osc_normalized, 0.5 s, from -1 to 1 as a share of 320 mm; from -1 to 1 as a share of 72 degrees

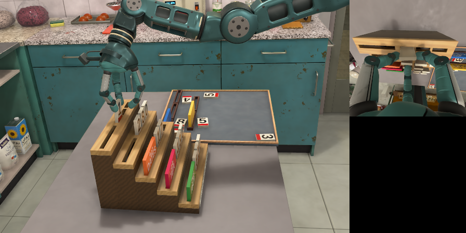R 653 265 218, -3 10 -99, -31 -95 -9, 35, tips 0 -28 153, 24 14 153, -19 11 151. Base. Camera 179 1066 644, 34 -82 -46, -93 -35 -6

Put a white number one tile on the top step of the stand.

[0.000, 0.018, -0.028, -0.080, -0.015, 0.003, 0.72, 0.000, 0.000, 0.000, 0.000, 0.000, 0.000, 0.000, 0.000, 0.000, 0.000, 0.000, 0.000]
